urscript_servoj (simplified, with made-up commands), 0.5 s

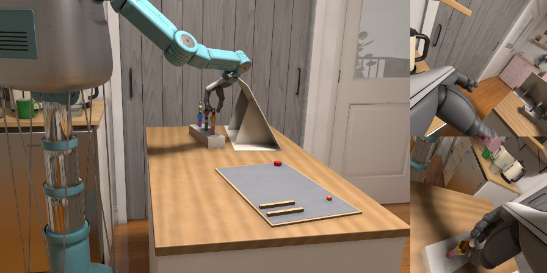R joints 11 45 12 58 76 -93 -105, 332 -505 158, 0 0 -100, 28 96 0, 22, tips 15 28 124, 24 65 125, 7 65 125. L joints -19 29 20 111 96 -67 12, 326 252 299, -8 -92 -37, -99 4 12, 96, tips 15 12 123, 21 -106 124, 4 -106 125. Torso joints 586. Base. Camera -1132 -957 463, 91 31 -27, 32 -95 2
right: servoj([0.1882, 0.7797, 0.2016, 1.0052, 1.3286, -1.6236, -1.8330])
right: rq_move(196)
right: set_thumb([0.015, 0.028, 0.124])
right: set_index([0.024, 0.065, 0.125])
right: set_middle([0.007, 0.065, 0.125])
left: servoj([-0.3338, 0.5071, 0.3507, 1.9309, 1.6709, -1.1763, 0.2022])
left: rq_move(0)
left: set_thumb([0.015, 0.012, 0.123])
left: set_index([0.021, -0.106, 0.124])
left: set_middle([0.004, -0.106, 0.125])
set_torso([0.586])
set_base([0.000, 0.000, 0.0000])

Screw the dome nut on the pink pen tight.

right: servoj([0.1692, 0.7749, 0.2196, 1.0236, 1.3288, -1.6056, -1.7999])
right: rq_move(221)
right: set_thumb([0.015, 0.033, 0.124])
right: set_index([0.024, 0.061, 0.125])
right: set_middle([0.007, 0.060, 0.125])
